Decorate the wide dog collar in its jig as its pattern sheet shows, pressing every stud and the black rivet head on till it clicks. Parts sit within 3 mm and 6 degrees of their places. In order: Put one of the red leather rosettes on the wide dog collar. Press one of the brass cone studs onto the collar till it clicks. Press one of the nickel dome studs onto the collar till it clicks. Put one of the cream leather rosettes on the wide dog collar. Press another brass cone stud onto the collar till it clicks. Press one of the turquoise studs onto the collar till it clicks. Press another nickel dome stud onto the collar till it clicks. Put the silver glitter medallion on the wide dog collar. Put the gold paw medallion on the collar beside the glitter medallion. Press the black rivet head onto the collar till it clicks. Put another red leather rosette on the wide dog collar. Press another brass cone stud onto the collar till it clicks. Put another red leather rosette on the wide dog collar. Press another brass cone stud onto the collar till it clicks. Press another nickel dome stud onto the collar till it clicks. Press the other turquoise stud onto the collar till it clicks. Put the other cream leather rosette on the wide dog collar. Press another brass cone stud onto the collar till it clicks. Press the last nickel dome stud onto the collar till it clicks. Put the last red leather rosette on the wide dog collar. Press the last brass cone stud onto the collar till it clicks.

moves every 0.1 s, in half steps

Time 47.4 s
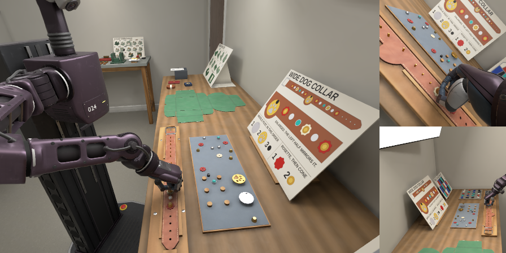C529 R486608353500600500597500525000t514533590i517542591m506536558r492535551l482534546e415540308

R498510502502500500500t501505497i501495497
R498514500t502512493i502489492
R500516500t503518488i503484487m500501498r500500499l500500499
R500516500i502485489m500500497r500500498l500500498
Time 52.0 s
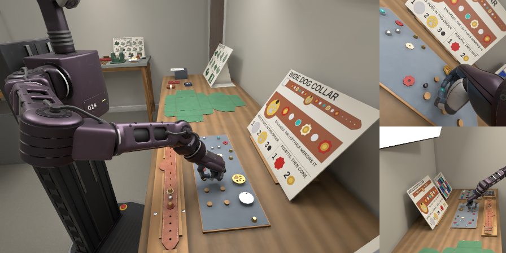C529 R516608364500600500599500511003t515527590i515549592m505536558r491535551l482534546e442542322

R423472492500490500500
R405482490500488500500e432486454
R401494490500486500500e426492456
R407506492500486502500e431500464
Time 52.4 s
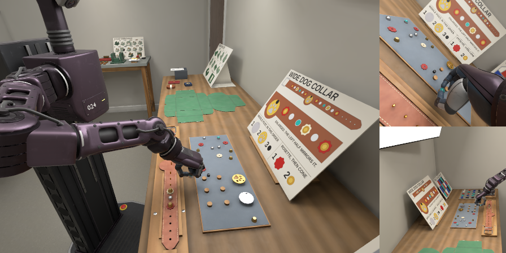C529 R498604362501600500598499519003t515527590i515549592m505536558r491535551l482534546e428539313

R421514493500488502500e437504471
R446516497500492502500e456506482
R466516499
R482512500500498502500
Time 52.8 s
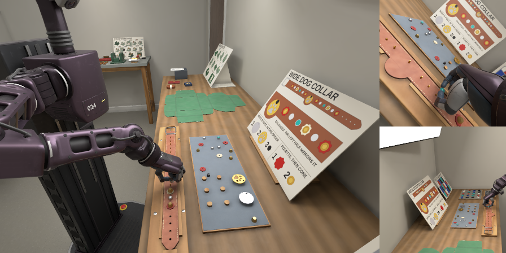C529 R486607360501600500597499525003t515527590i515549592m505536558r491535551l482534546e419541309

hold
hold
hold
R500502504
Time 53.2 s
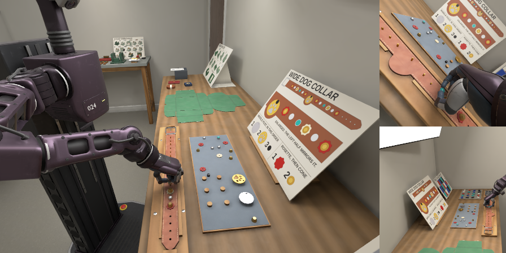C529 R485608360500600500597500525003t515527590i515549592m505536558r491535551l482534546e418541309

R500504504
R500506502
R500506502
R498506502
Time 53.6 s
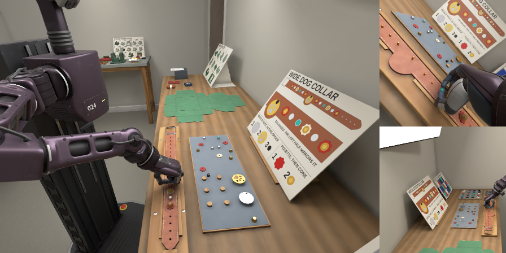C529 R485609360500600500597500525003t515527590i515549592m505536558r491535551l482534546e419542309

R498504502
R500504502
R500504502
hold
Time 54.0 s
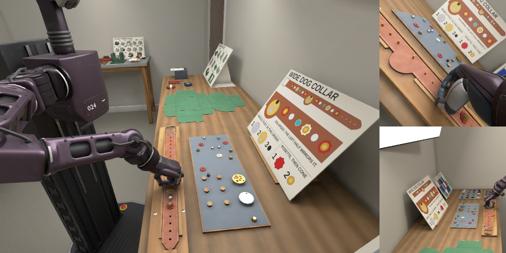C529 R485610360500600500597500525003t515527590i515549592m505536558r491535551l482534546e419542309

R498502502
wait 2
R500504502t500508497i501493497
R500508502t501514494i503488493m500500499l501500499
R500512502t502520489i504483488m500500498r500501498l500500498
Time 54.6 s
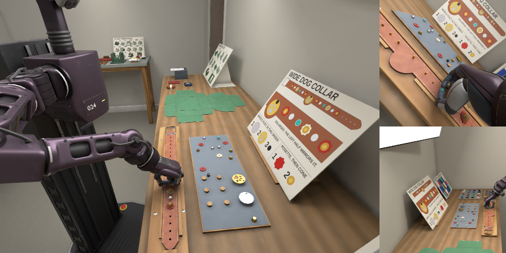C529 R485610360500600500597500525003t514527590i515549592m505536557r491535551l482534546e419542309

R500516500m500500497
R500520500r500501498l500500498
R500522500m500501498r500501498l500501498
hold
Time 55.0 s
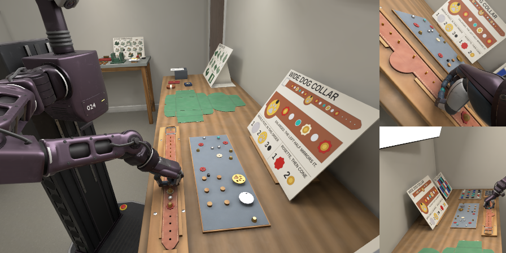C529 R485610360501600500597499525003t514527589i515549591m505537554r491536548l482534544e419543309

hold
R500510500t502515493i503486492m500500499
R500500500t501505498i501495498m500499500
R500496500t500499500i500501500
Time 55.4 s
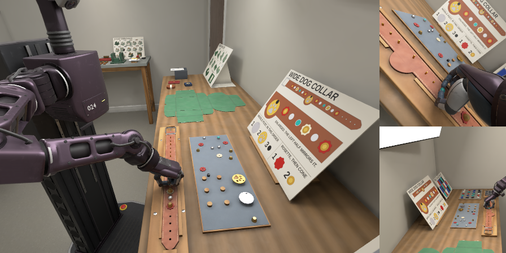C529 R485610360500600500597500525003t514527590i515549591m505537554r491536548l481535543e419543309

R500492500t500496501i500503500m500500501
R498480500
R498472504t500499500i500503500m500500502r500500501l500499502
R505474516t500502499i499502500m500500505r500498505
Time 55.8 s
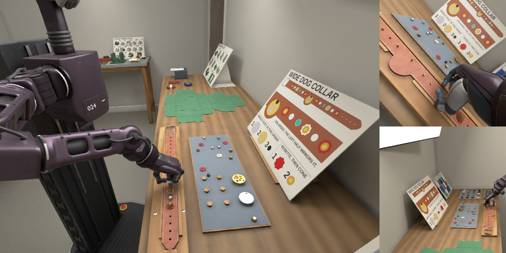C529 R485606360500600500597500525008t514524590i515552591m505537555r491536548l481534544e418541309

R512480527t500502500m500500505r500499504l501498505
R520490550m500500505r500497504l501500503
R528496570m500499503r500499503l500500503e567498528
R535500587m500500502l500500501
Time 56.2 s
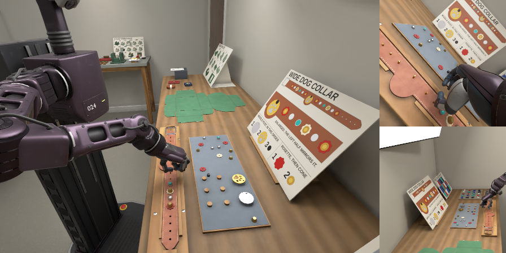C529 R490605371500600500597500525006t514526590i515553591m505536561r492533554l482534548e427541312

R540498595m500500502r500500502l500500501
R538500597l500500501
R538498595r500500501
R538498597e576510572
